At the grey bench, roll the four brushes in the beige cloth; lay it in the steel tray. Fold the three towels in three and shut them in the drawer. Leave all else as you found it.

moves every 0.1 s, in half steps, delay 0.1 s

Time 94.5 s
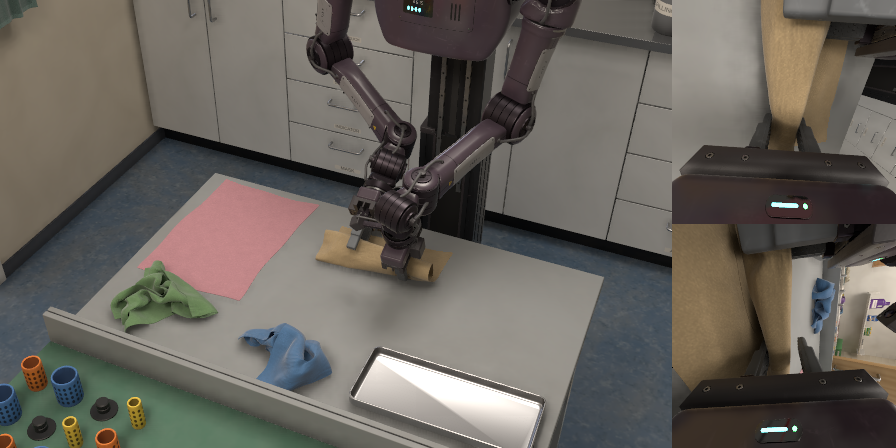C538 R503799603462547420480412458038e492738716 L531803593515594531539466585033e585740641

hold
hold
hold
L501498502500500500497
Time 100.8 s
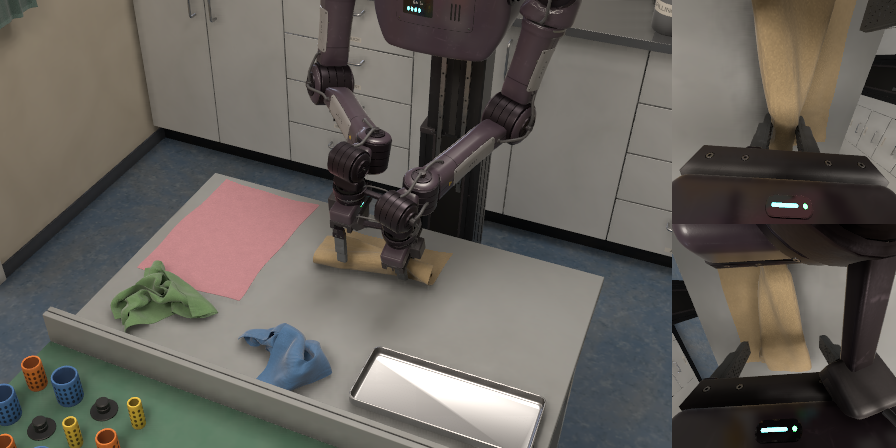C538 R503793602505599512458513410100e493740679 L531803593515594531540466585031e585740641

hold
hold
hold
hold
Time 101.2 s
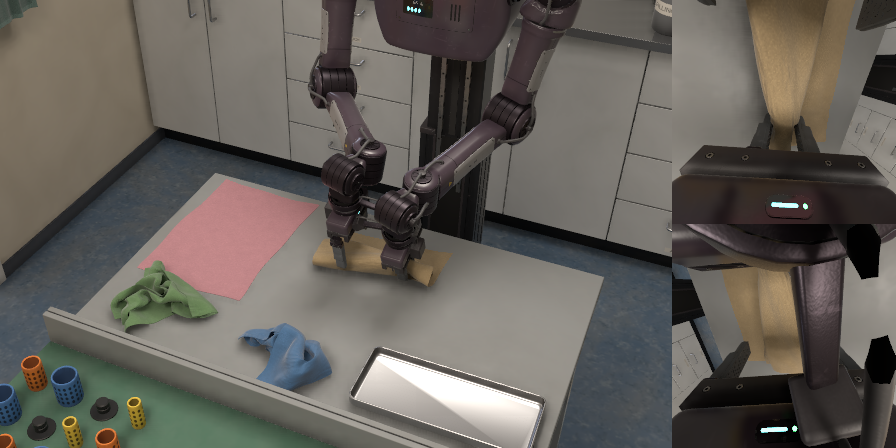C538 R502793601509598520458522412100e494739675 L531803593515594531539466585031e585740641

hold
hold
hold
hold
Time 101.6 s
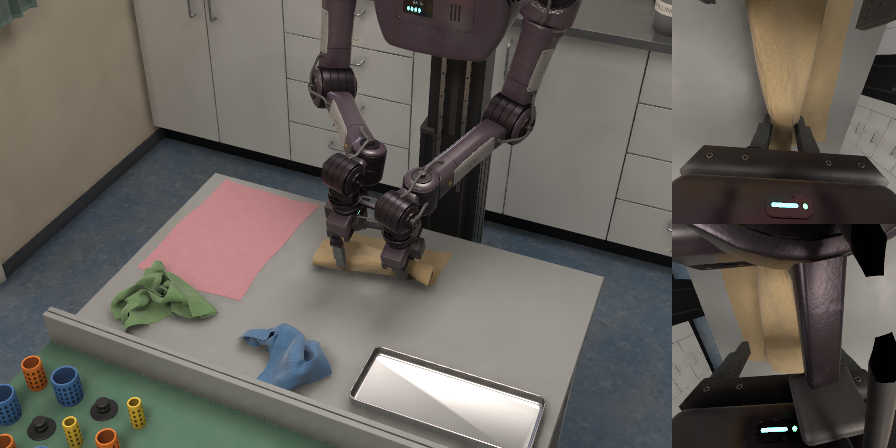C538 R502793602508598519458521412100e494739675 L531803593515594531539466585031e585740641

hold
hold
hold
hold
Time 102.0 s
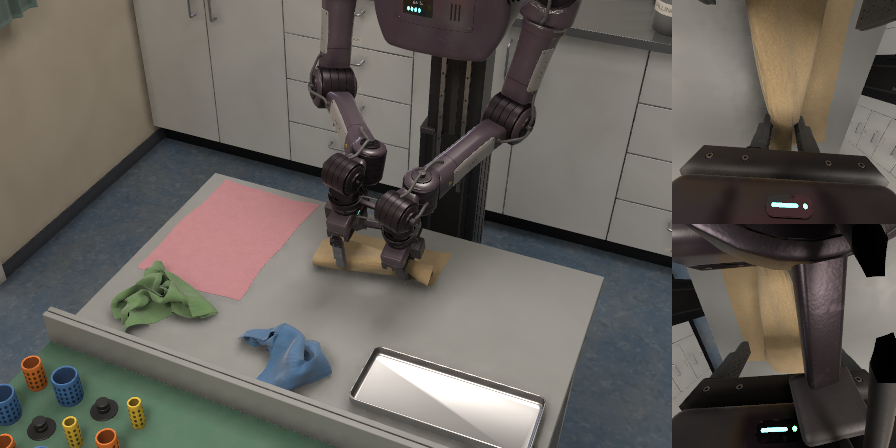C538 R502793602508598519458521412100e494739675 L531803593515594531539466585031e585740641

hold
hold
hold
hold
hold
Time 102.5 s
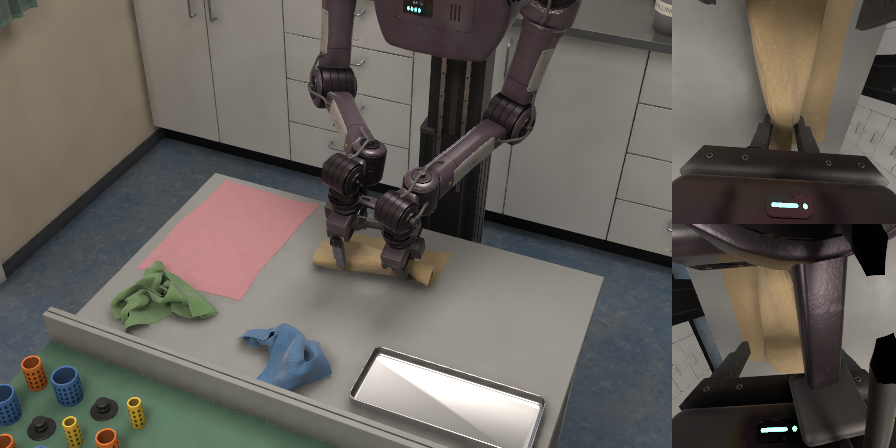C538 R502793602508598519458521412100e494739675 L531803593515594531539466585031e585740641

hold
hold
hold
hold
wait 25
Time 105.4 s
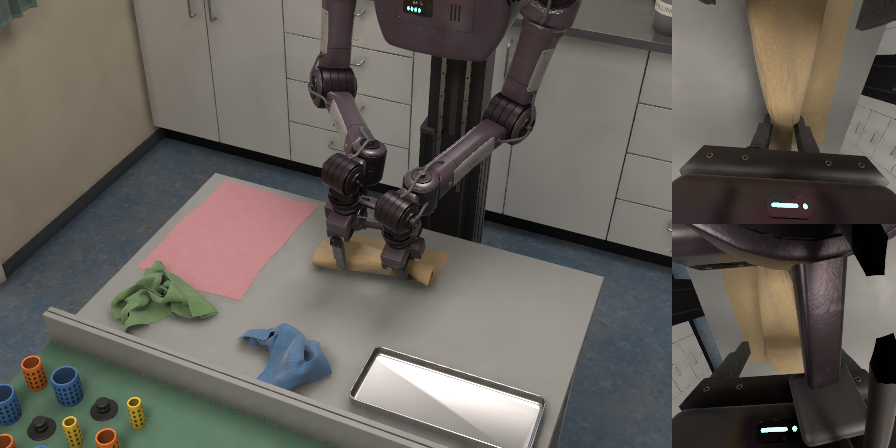C538 R502793602508598519458521412100e494739675 L531803593515594531539466585031e585740641

hold
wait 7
R502512504500500500497
R502526504499500498496
R502532504
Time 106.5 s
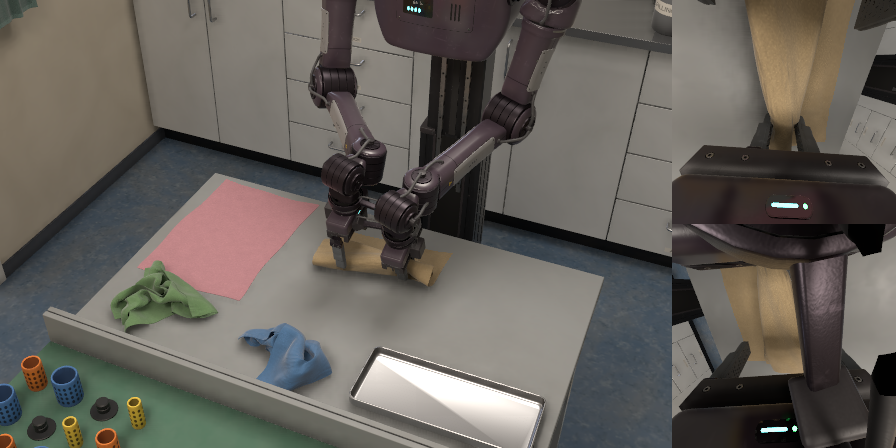C538 R502795602508598519458521412100e494739675 L531803593515594531539466585031e585740641

R503530501
R502528504500498500496
R502520504
R502510504500500500496
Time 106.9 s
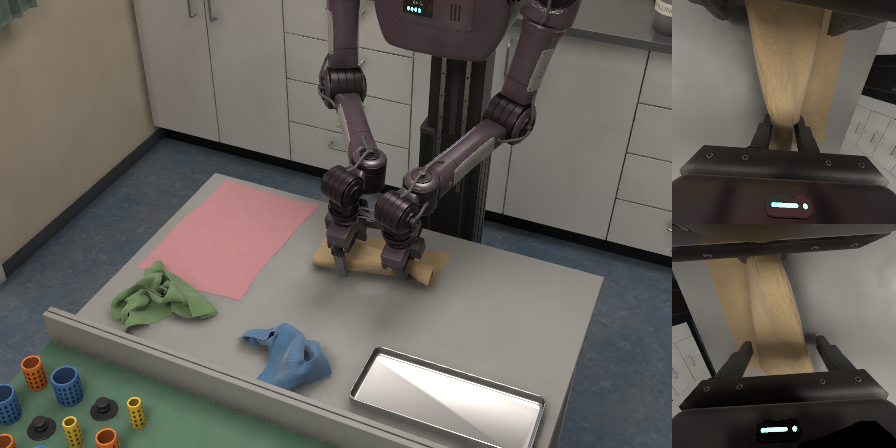C538 R503802602509598520459522411092e500739676 L531803593515594531539466585031e585740641

R503502505504500498500e501496486
R501500506504500498496
R503498505504500498500
R504498507504500498496
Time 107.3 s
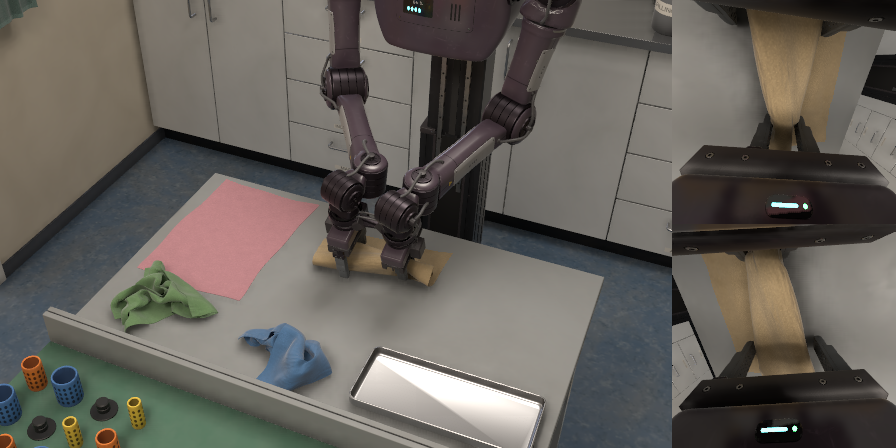C538 R503803603510597521459524412084e500739674 L531803593515594531539466585031e585740641

R501498506504500500500
R501500506504500500496
R503500505504500498500
R503498505504500498496
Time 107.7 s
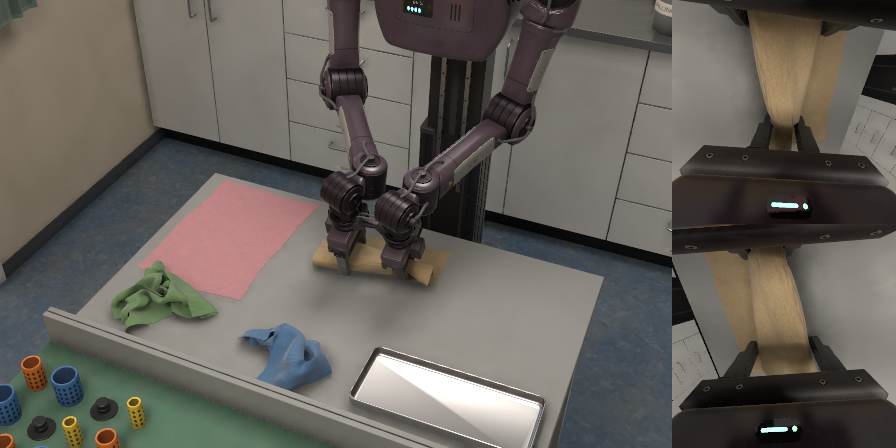C538 R503803604511596524460527413076e500739674 L531803593515594531539466585031e585740641

R503498505504500498500
R501500506504500498496
R503500505
R503498505502500499496
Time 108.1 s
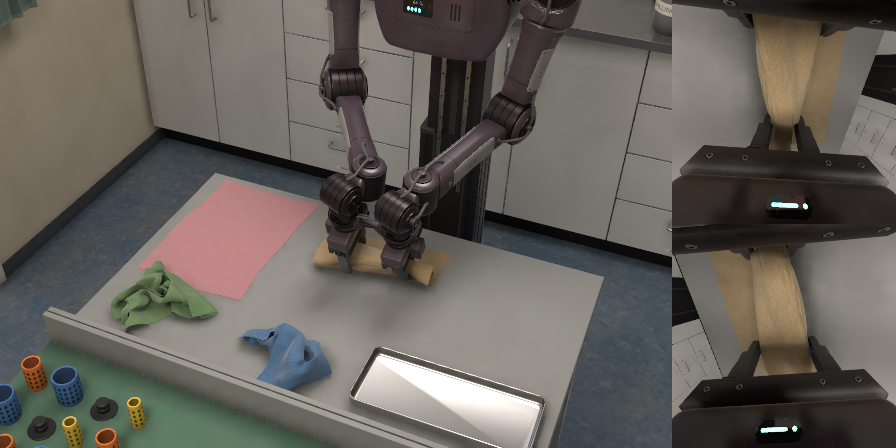C538 R504803604513595527460530413068e500739673 L531803593515594531540466585031e585740641

R504500507504500498500
R503500505504500498496
R503500505
R500500504502500499496
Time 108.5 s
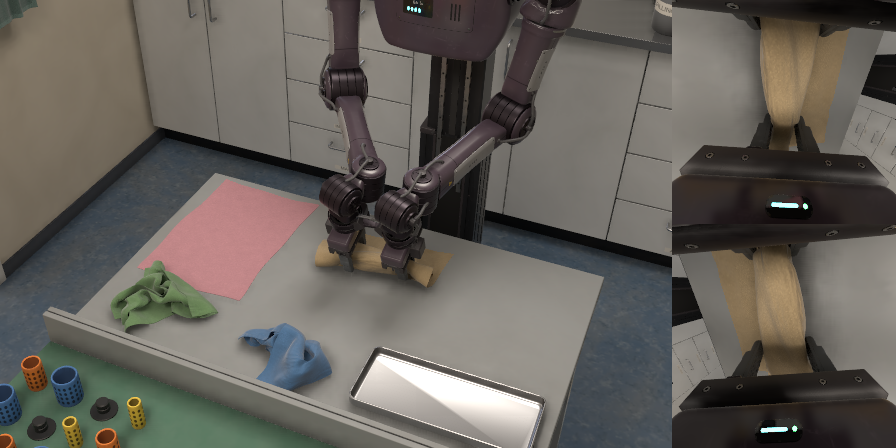C538 R504803605514595529460532414060e500739673 L531803594515594531540466585031e585740641

hold
R501498502500500500496
hold
R501498502500500500496
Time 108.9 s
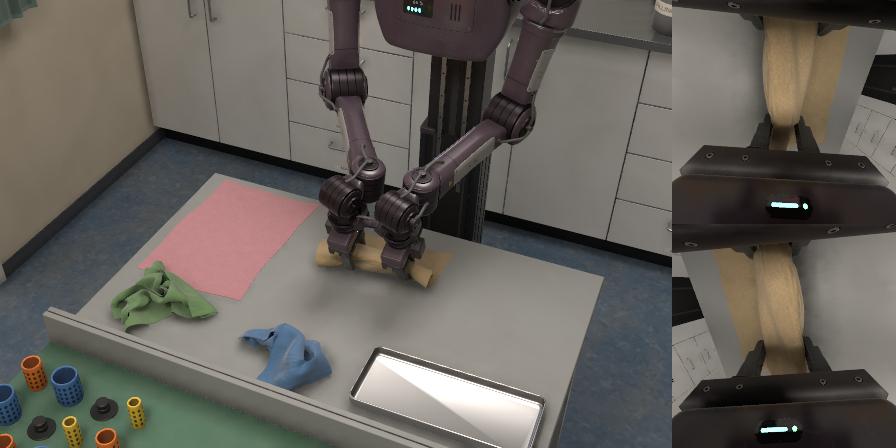C538 R504804605514595530461533414052e500739673 L531803593515594531540466585031e585740641

hold
R501498502500500500497
hold
R501498502500500500497
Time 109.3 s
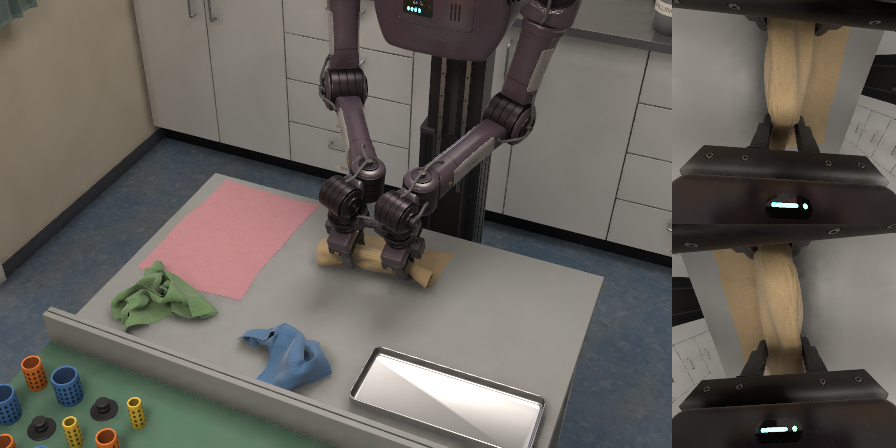C538 R504804605514594530461533414045e500739673 L531803593515594531540466585031e585740641

hold
R501498502500500500497
hold
R501500502498500501497
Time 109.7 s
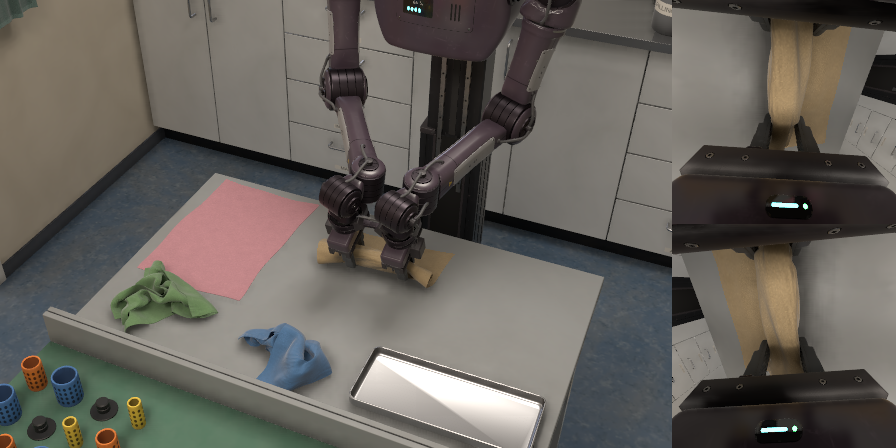C538 R504803605514594530461533414040e500739673 L531803593514594531540466585031e585740641

hold
R499498503500500500497
R499498503
R501498502500500500497
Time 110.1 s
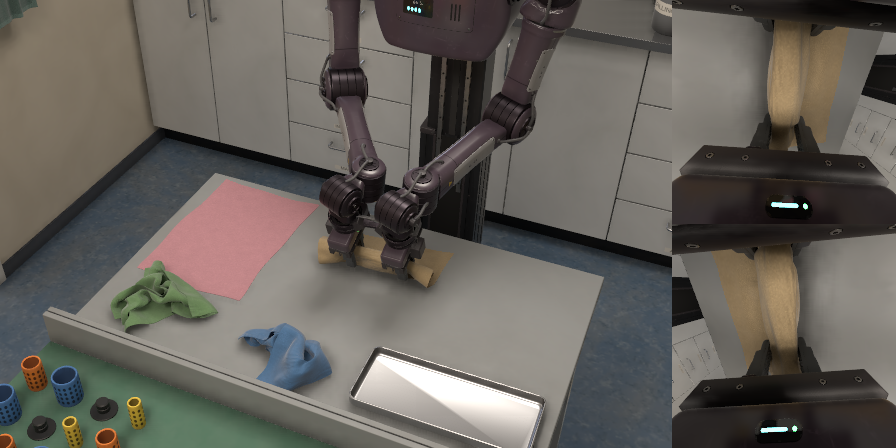C538 R504804605514595529461533414034e500739673 L531803593515594531539466585031e585740641

hold
R501498502500500500497
hold
hold
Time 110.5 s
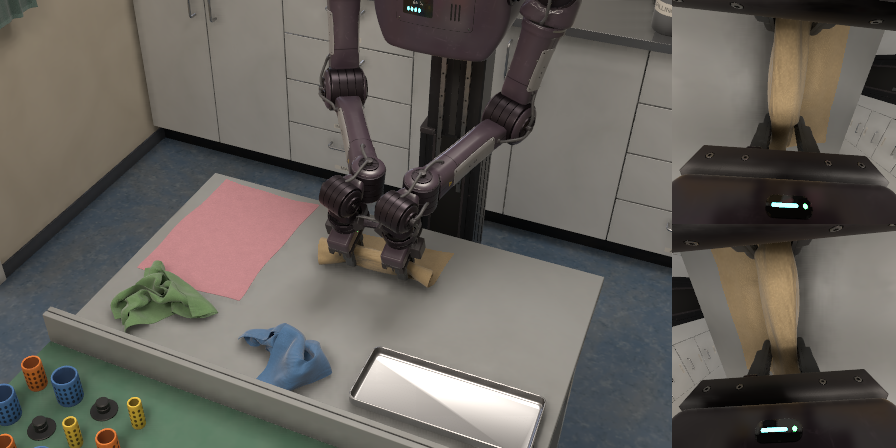C538 R504804605514594530461533414033e500739673 L531803593514594531539466585031e585740641

hold
hold
hold
hold
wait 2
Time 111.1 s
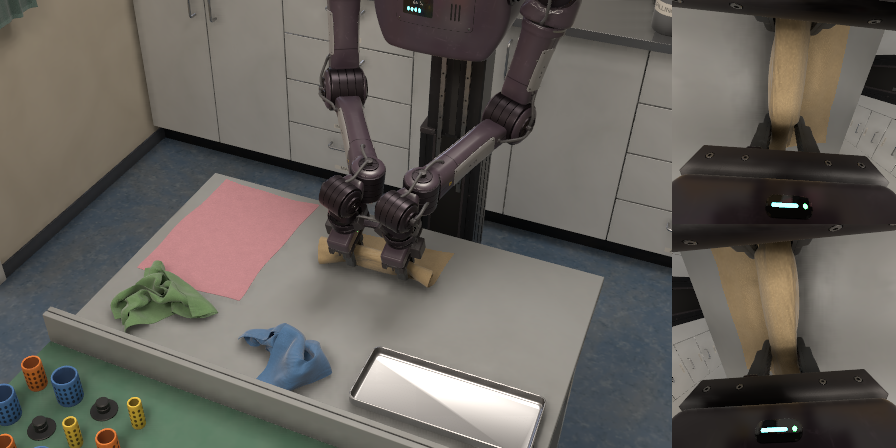C538 R504804605514594530461533414032e500739673 L531803593514594531540466585031e585740641

hold
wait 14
R502500504491502505500 L502502504490500503500
R503502505484502509500 L503506505482500508500
R504502507480500509500 L504506507480500509500
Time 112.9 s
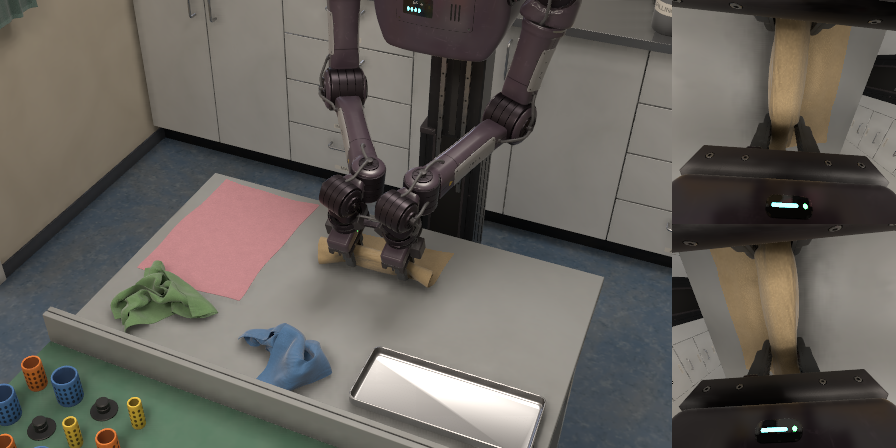C538 R504804605513595528460530414032e500739674 L530803593513595528540469586031e587740642

R503502505480500509500 L503504505480500509500
R502504504480502509500 L502504504480500509500
R501506502481502511500 L501506502480500509500
R500506504479500512500 L501506502480500509500
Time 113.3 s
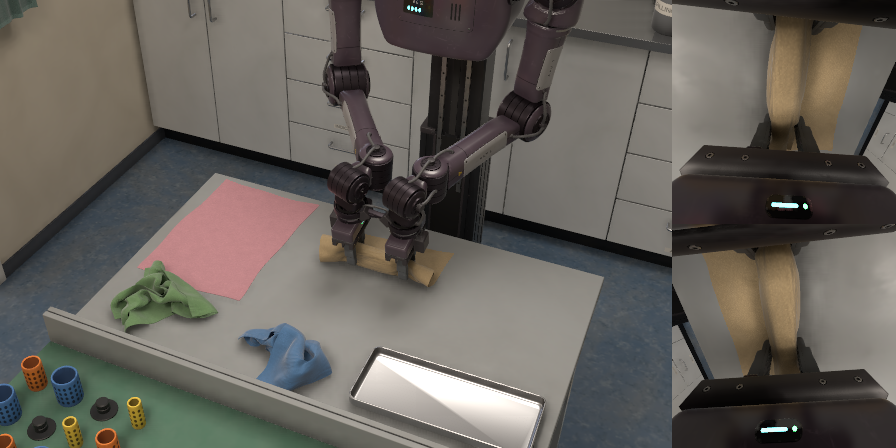C538 R504804606506599513458514410032e502741682 L531805594506599513542485590031e595741646

R502506504480500509500 L502504504480500509500
R502504504489500504497 L502502504488500507500
R499502503496500502500
L498502501500500500500
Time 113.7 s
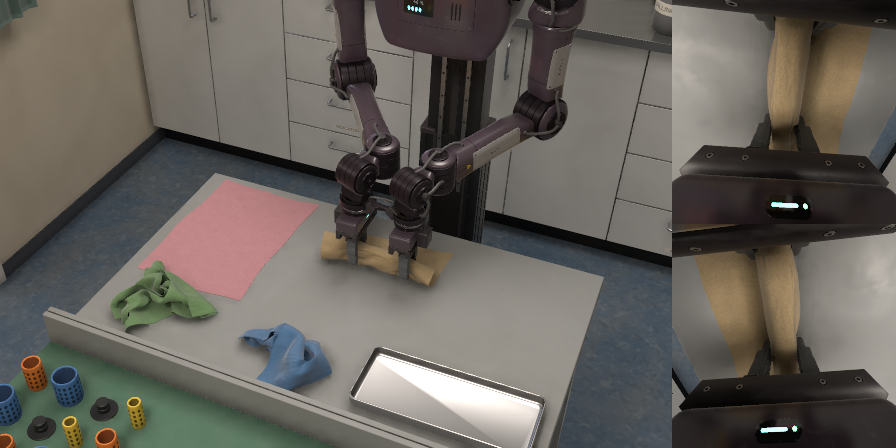C538 R505805607500600500458500409032e505741690 L531805595500600500542500591031e603742648

hold
hold
hold
hold
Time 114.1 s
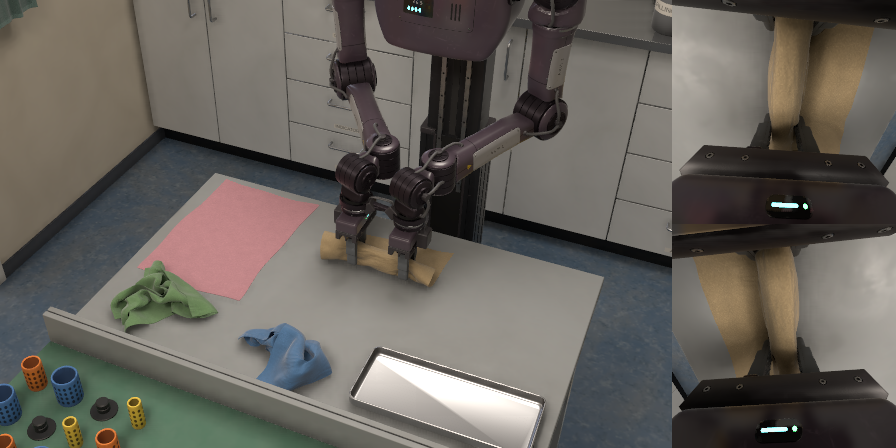C538 R505805606500600500458500409032e505742690 L531806594500600500542500591031e603742648

hold
hold
hold
R501498502500500500500
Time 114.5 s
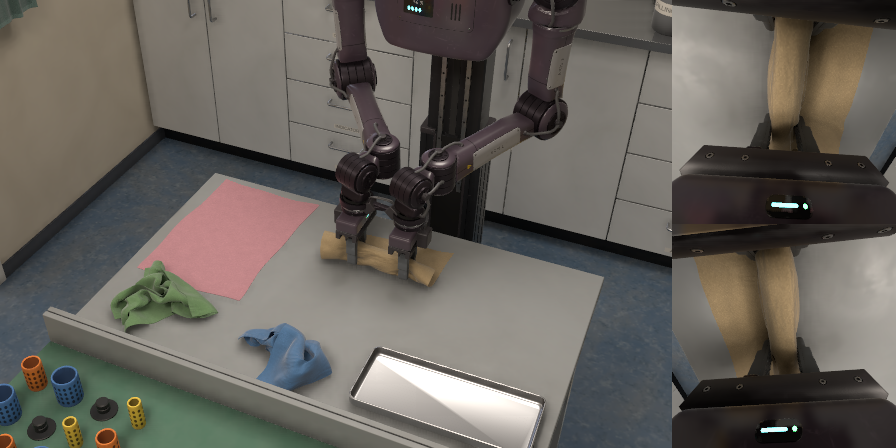C538 R505805606500600500458500409032e505742690 L531806594500600500542500591031e603742648

hold
hold
hold
R499500503500500500510
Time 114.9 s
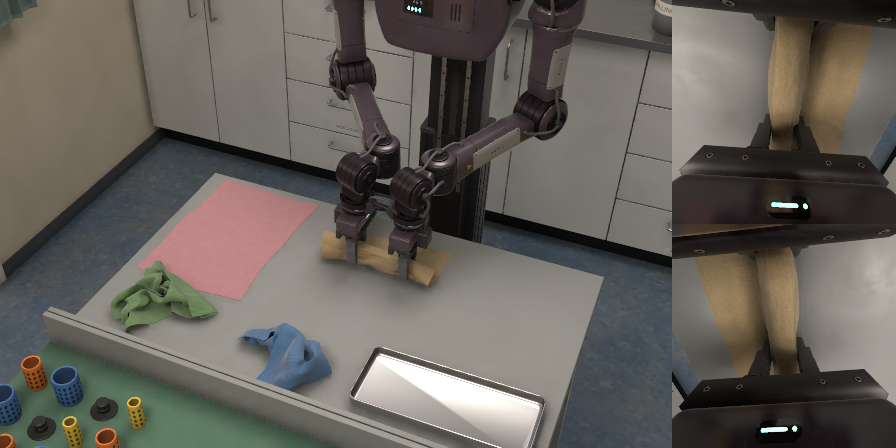C538 R505805606500600500458500409032e505742690 L531806594500600500542500591031e603742648

hold
hold
hold
hold
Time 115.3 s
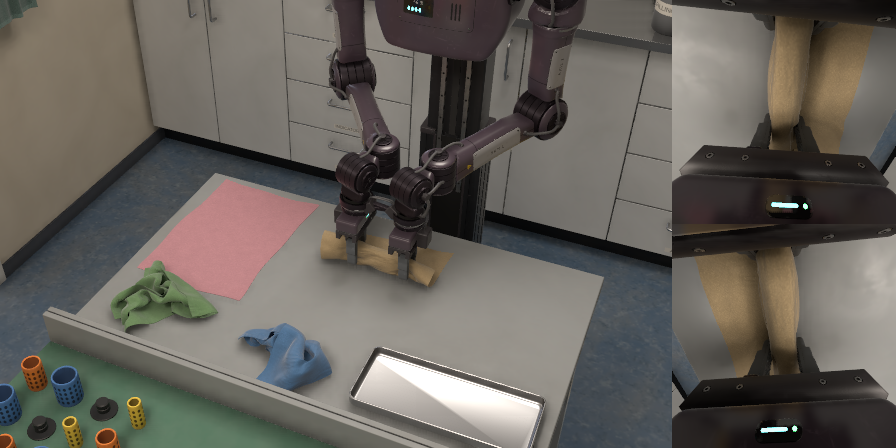C538 R505805606500600500458500409033e505742690 L531806594500600500542500591031e603742648

hold
R503498501500500500510
hold
hold
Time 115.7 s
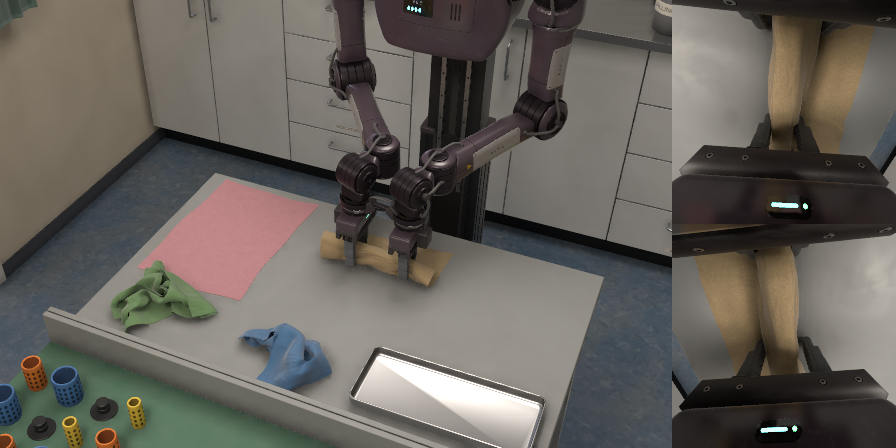C538 R505805606500600500458500409052e505742690 L531806594500600500542500591031e603742648

hold
R498482501500502500505
R497466504500502500507
R496456505498500501500
R493454508496500502497
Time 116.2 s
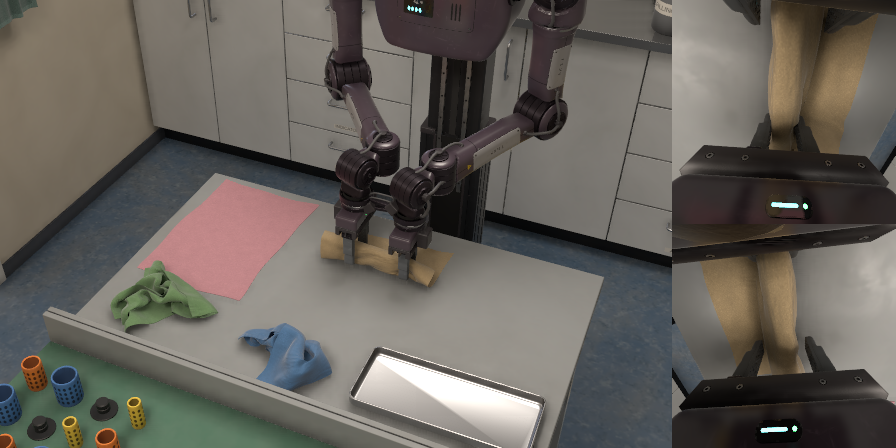C538 R504801606500600500457500410059e501742689 L531806594500600500542500591031e603742648

R492454518495500503500
R491460533492500502500
R486480549492500502500
R486500562493500504497
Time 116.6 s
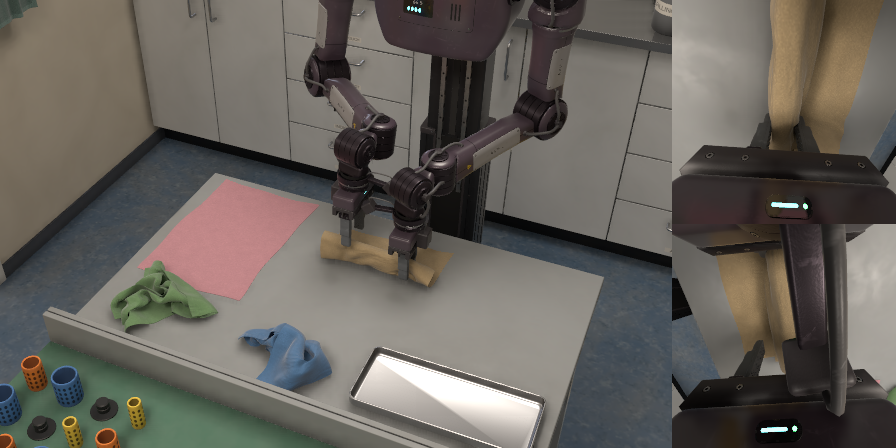C538 R502792610498600495457495410056e489741694 L531806594500600500542500591031e603742648

R489514563493500504500
R492522557495500503497
R497534545
R500542534498500501497e588494538
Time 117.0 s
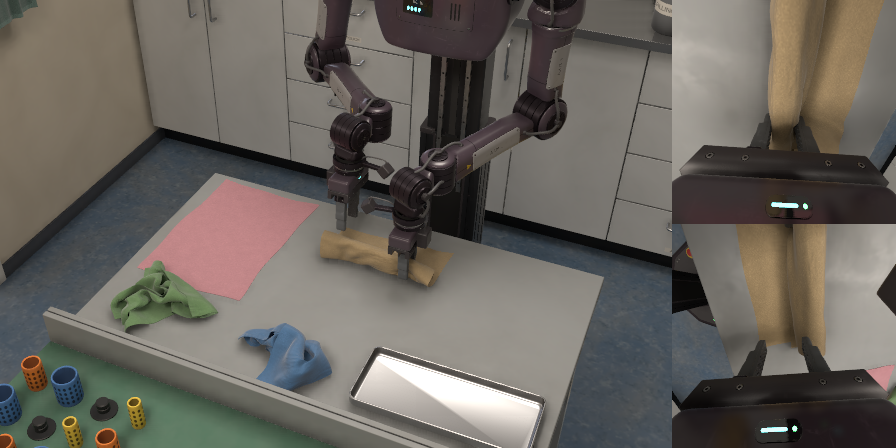C538 R500794623496599490457490410050e492740709 L531806595500600500542500591031e603742648

R503542521e584492520
R503534510501500502497e561492507
R501528502e540494498
R500522500500500500497
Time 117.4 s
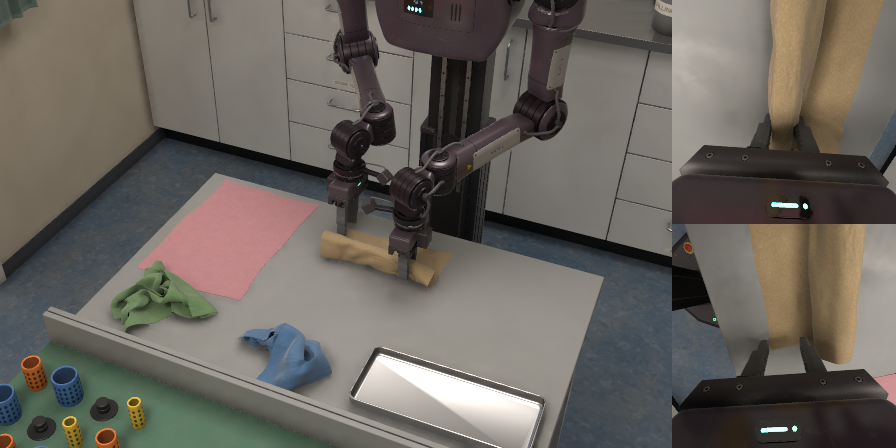C538 R500803628495599490457489410044e509738715 L531806595500600500542500591031e603742648

R501512502
R501502502500500500497
hold
R501498502498500501497
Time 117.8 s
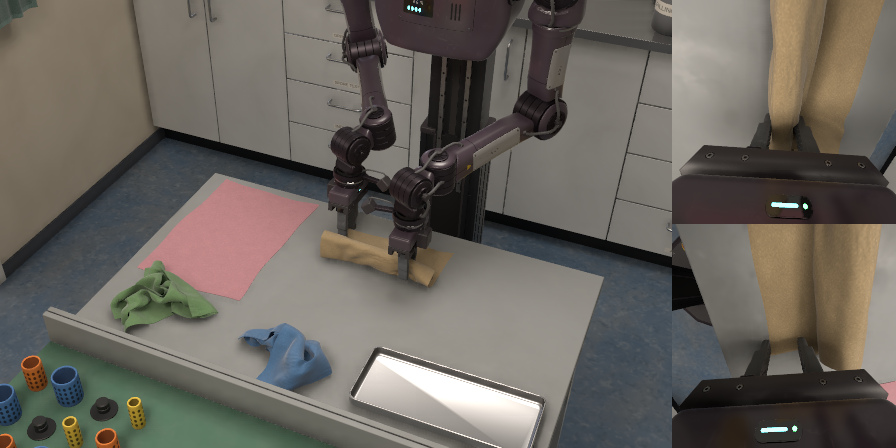C538 R500806628496599491457490410038e513738715 L531806594500600500542500591031e603742648

hold
R501498502500500500497
hold
R501500502500500500497
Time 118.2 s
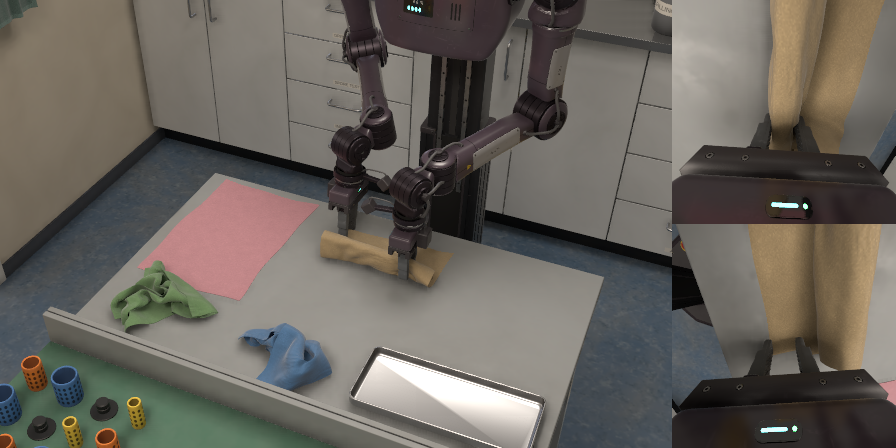C538 R500806628495599490458489410032e513738715 L531806594500600500542500591031e603742648

hold
R501500502500500500497
hold
R500498500500500500497
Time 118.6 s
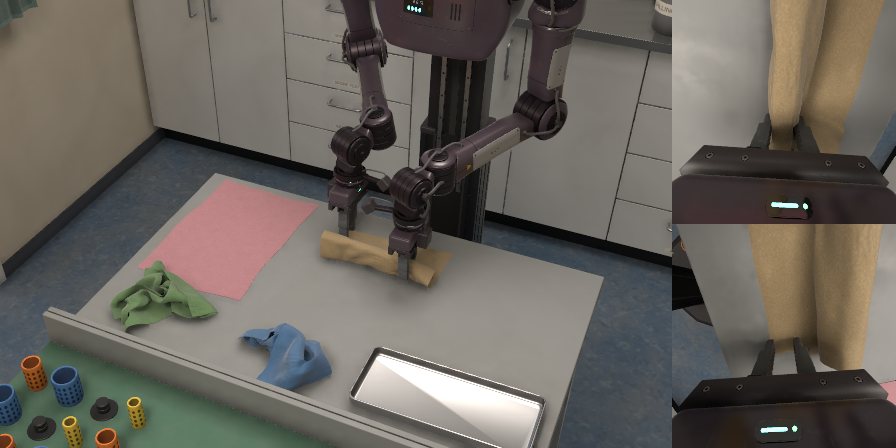C538 R500806628495599490458489410026e513738715 L531806594500600500542500591031e603742648

hold
R501500502500500500497
hold
R501498502500500500497
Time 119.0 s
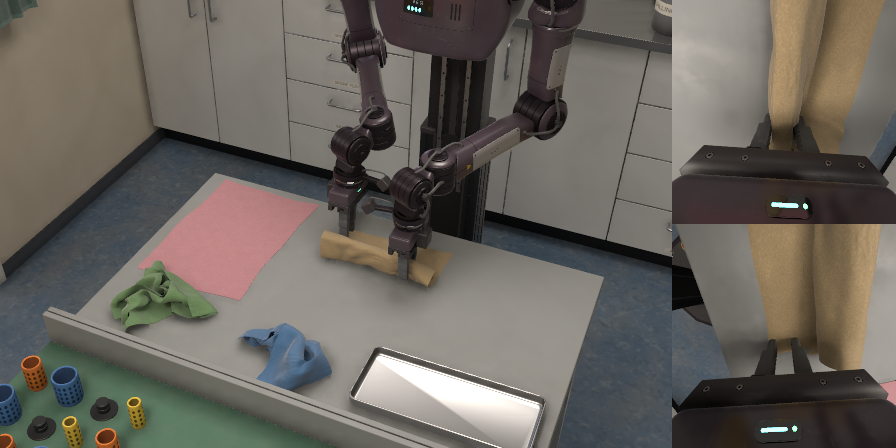C538 R500806628495599491458490410020e513738715 L531806594500600500542500591031e603742648

hold
R501500502498500501497
R501500502
R501498502500500500497
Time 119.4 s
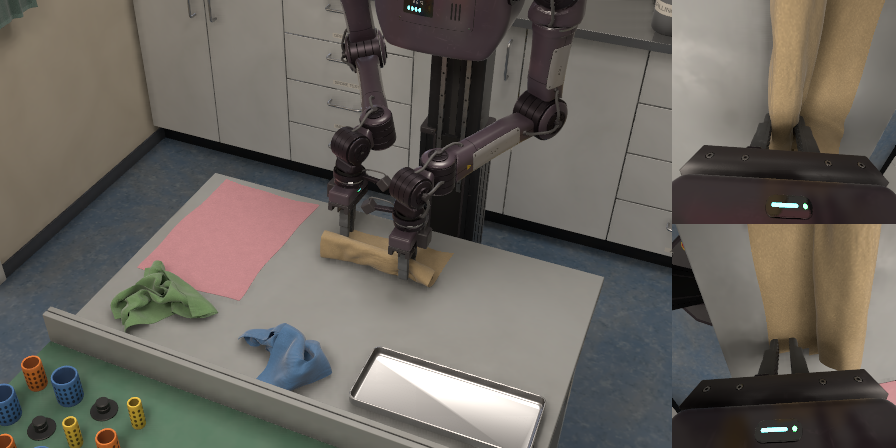C538 R500806628495599490458489410014e513738715 L531806594500600500542500591031e603742648

hold
R501500502500500500497
hold
R501498502500500500497
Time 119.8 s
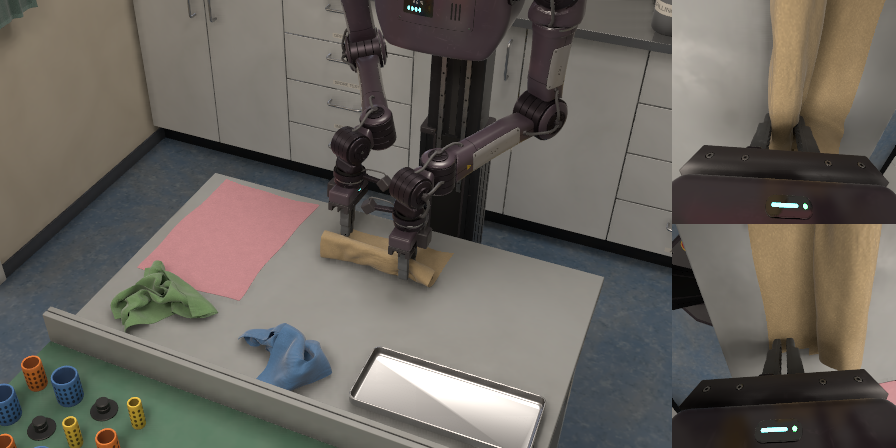C538 R500806628495599490458489410007e513738715 L531806594500600500542500591031e603742648

hold
hold
R500502500
hold
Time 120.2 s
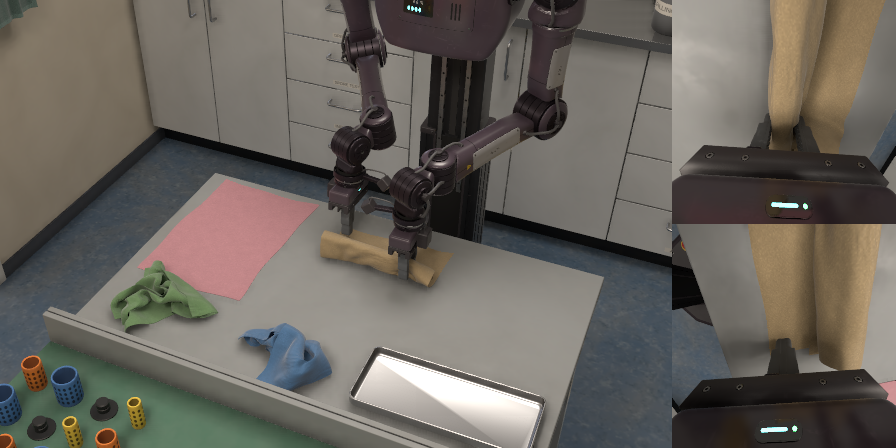C538 R500806628495599490458489410000e513738715 L531806594500600500542500591031e603742648

R501504502
R501504502
R501504502
hold
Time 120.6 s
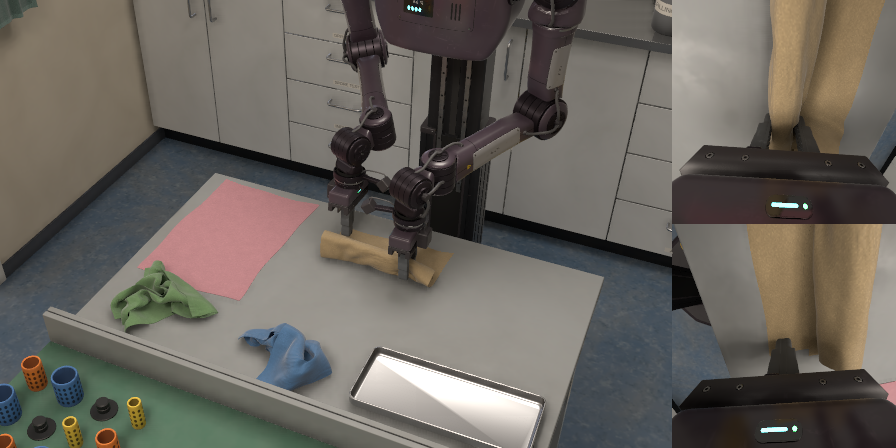C538 R500806628495599490458489410000e513738715 L531806595500600500542500591031e603742648

hold
R502502504
R505502509
R509502516 L501498502
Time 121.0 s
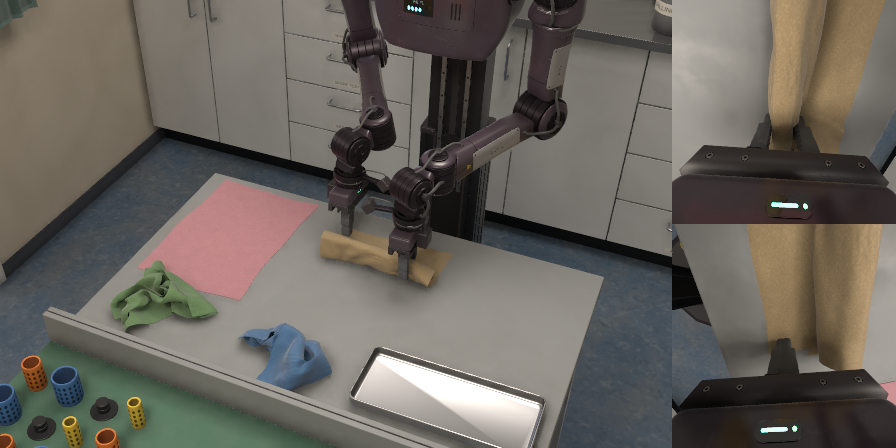C538 R500806628495599490458489410000e513738715 L531806594500600500542500591031e603742648

R512502521
R512504521
R512504521
R513504520
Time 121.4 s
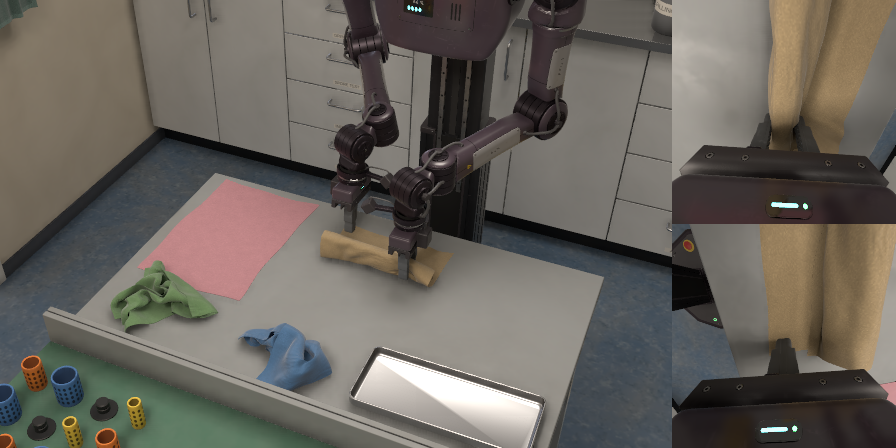C538 R502806631495599490458489410000e514737718 L531806595500600500542500591031e603742648

R514504522
R513506523
R514506525
R515506526
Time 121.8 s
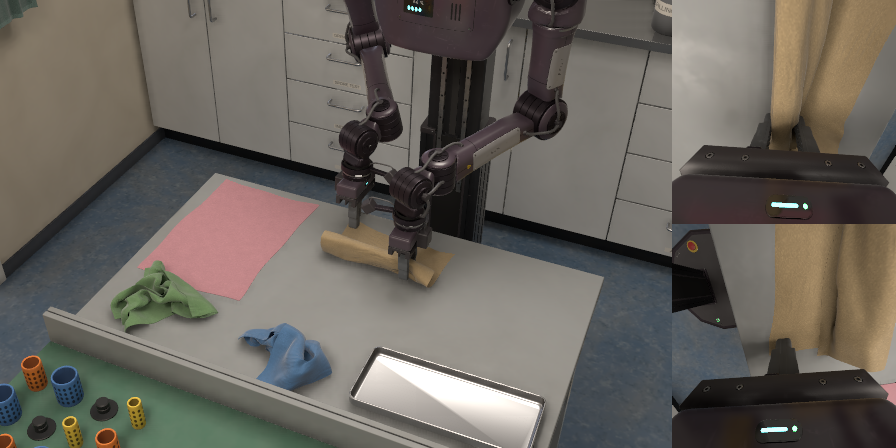C538 R504806635495599490457489410000e515735722 L531806594500600500542500591031e603742648

R515506526
R514506525
R511506519
hold
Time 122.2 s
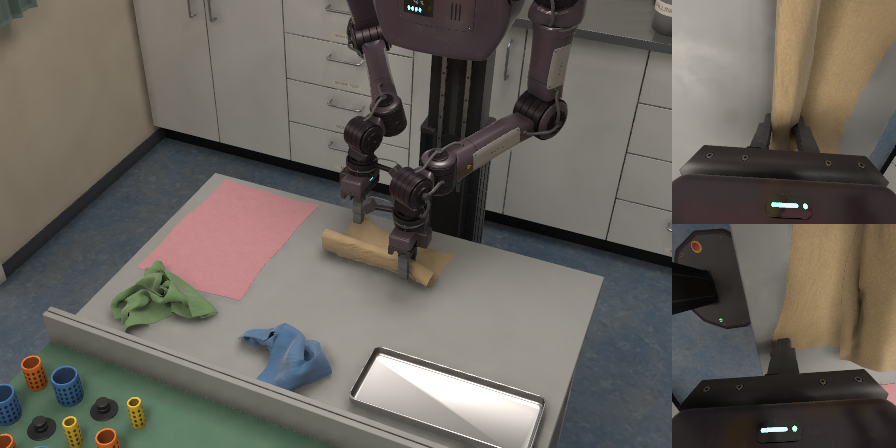C538 R507806639495599490458489410000e516733726 L531806595500600500543500591031e603742648

hold
hold
L500500500500500500507
hold
hold
